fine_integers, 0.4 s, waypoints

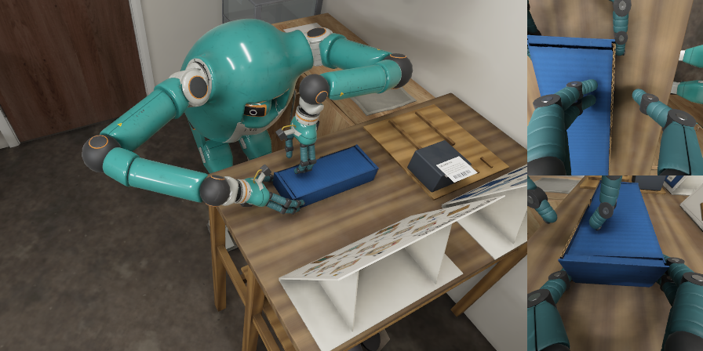R 472 -138 883, 7 88 -47, 100 -2 9, 104, tips 0 -63 145, 12 59 147, -12 57 147. L 419 -74 928, 1 -9 -100, -100 10 -2, 48, tips 0 32 146, 12 -31 146, -12 -34 146. Base. Camera 992 -602 1716, -54 40 -74, 53 84 7
47212,-13772,88345,-15620,-16126,-10347,10366,0,-6290,14518,1152,5882,14694,-1151,5689,14734,41851,-7367,92771,20730,-22864,1176,4763,0,3215,14565,1151,-3107,14643,-1151,-3410,14643,0,0,0

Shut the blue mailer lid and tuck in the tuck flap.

47402,-13812,88384,-15680,-16047,-10318,9001,0,-6145,14519,1152,5835,14693,-1152,5642,14735,41861,-7202,94130,20752,-22781,1071,2429,0,1978,14566,1152,-1909,14643,-1152,-1983,14650,8,0,0
